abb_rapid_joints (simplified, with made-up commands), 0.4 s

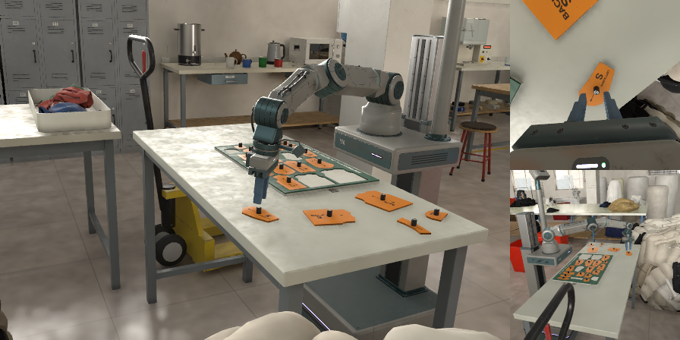R joints -20 76 32 32 -37 76 -98, 708 328 871, 5 -7 -100, 69 72 -1, 32. Torso joints 535. Base. Camera 1276 1430 1329, -43 -85 -30, -90 44 4
MoveAbsJ [-20.2,76.1,32.3,32.2,-37.3,76.4,-97.8], v10, fine, tool0;
g_MoveTo 31.6;
Set_torso [534.8];
Set_base [0.0,0.0,0.0];

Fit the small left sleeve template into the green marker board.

MoveAbsJ [-21.0,77.4,32.0,29.9,-37.6,76.6,-98.5], v30, fine, tool0;
